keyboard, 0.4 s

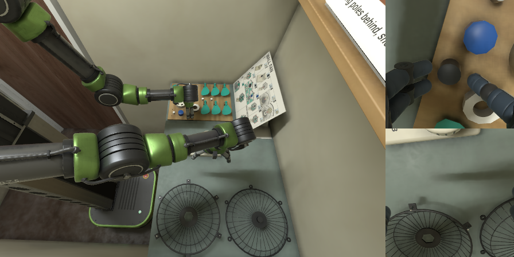R 80 688 265, 0 100 0, 100 0 -3, 126, tips 0 -75 146, 12 74 147, -12 74 147. L -22 833 602, 1 100 -6, -19 6 98, 38, tips 0 28 145, 12 -27 147, -12 -27 147. Base. Camera 877, 0 86 51, 100 0 0

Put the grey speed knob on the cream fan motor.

L> d1 f8
